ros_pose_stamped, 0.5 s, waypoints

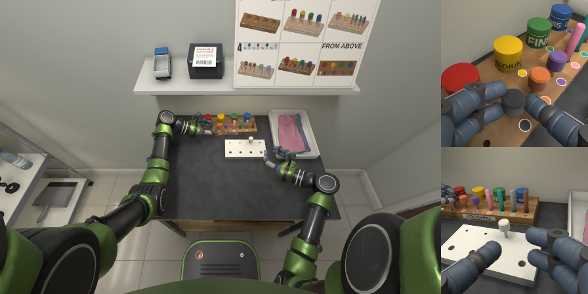R 501 -214 126, 89 32 -31, 34 -94 0, 22, tips 0 -21 146, 12 19 147, -12 19 147. L 694 50 62, 58 -61 -54, -74 -67 -4, 15, tips 0 17 145, 12 -16 146, -12 -16 147. Base. Head 0 57. Camera 103 0 787, 54 0 -84, 0 -100 0
right_pose: {position: {x: 0.5009, y: -0.2145, z: 0.1256}, orientation: {x: -0.797, y: -0.139, z: -0.579, w: 0.102}}
right_gripper: {position: 0.0224}
right_thumb: {thumb_x: 0.0000, thumb_y: -0.0207, thumb_z: 0.1460}
right_index: {index_x: 0.0115, index_y: 0.0187, index_z: 0.1466}
right_middle: {middle_x: -0.0115, middle_y: 0.0190, middle_z: 0.1468}
left_pose: {position: {x: 0.6940, y: 0.0503, z: 0.0620}, orientation: {x: 0.797, y: -0.365, z: 0.448, w: 0.177}}
left_gripper: {position: 0.0154}
left_thumb: {thumb_x: 0.0000, thumb_y: 0.0166, thumb_z: 0.1452}
left_index: {index_x: 0.0115, index_y: -0.0157, index_z: 0.1465}
left_middle: {middle_x: -0.0115, middle_y: -0.0163, middle_z: 0.1471}
base: {forward: 0.0000, left: 0.0000, turn_left: 0.000}
head: {pan: -0.001, tilt: 1.000}

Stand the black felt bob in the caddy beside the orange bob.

right_pose: {position: {x: 0.5011, y: -0.2143, z: 0.1259}, orientation: {x: -0.797, y: -0.139, z: -0.579, w: 0.102}}
right_gripper: {position: 0.0228}
right_thumb: {thumb_x: 0.0000, thumb_y: -0.0208, thumb_z: 0.1460}
right_index: {index_x: 0.0115, index_y: 0.0188, index_z: 0.1465}
right_middle: {middle_x: -0.0115, middle_y: 0.0191, middle_z: 0.1467}
left_pose: {position: {x: 0.6940, y: 0.0503, z: 0.0621}, orientation: {x: 0.797, y: -0.367, z: 0.447, w: 0.173}}
left_gripper: {position: 0.0207}
left_thumb: {thumb_x: 0.0000, thumb_y: 0.0198, thumb_z: 0.1454}
left_index: {index_x: 0.0115, index_y: -0.0187, index_z: 0.1465}
left_middle: {middle_x: -0.0115, middle_y: -0.0193, middle_z: 0.1471}
base: {forward: 0.0001, left: 0.0005, turn_left: 0.000}
